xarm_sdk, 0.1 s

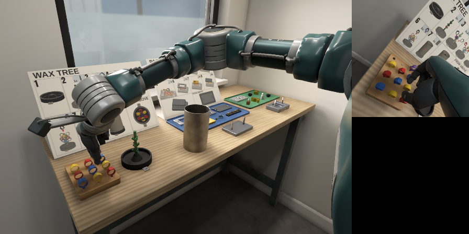R 578 72 97, 3 -11 -99, 96 -26 6, 8, tips 16 31 124, 16 63 125, 7 43 74, -10 40 66, -22 39 59. Camera 142 304 414, 55 -73 -41, -79 -61 2
arm.set_servo_cartesian([577.6, 71.7, 96.6, 176.5, 5.4, 74.6])
arm.set_gripper_position(68)
arm.move_thumb(15.5, 30.6, 124.0)
arm.move_index(15.6, 63.4, 125.1)
arm.move_middle(6.6, 43.2, 73.8)
arm.move_ring(-9.8, 40.0, 65.8)
arm.move_little(-21.6, 38.9, 59.3)

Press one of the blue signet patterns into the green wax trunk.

arm.set_servo_cartesian([577.5, 106.3, 82.2, 178.2, 1.2, 69.0])
arm.set_gripper_position(70)
arm.move_thumb(15.6, 30.9, 124.0)
arm.move_index(15.1, 63.2, 124.9)
arm.move_middle(6.6, 43.3, 73.6)
arm.move_ring(-9.9, 40.3, 65.2)
arm.move_little(-21.0, 38.8, 59.1)
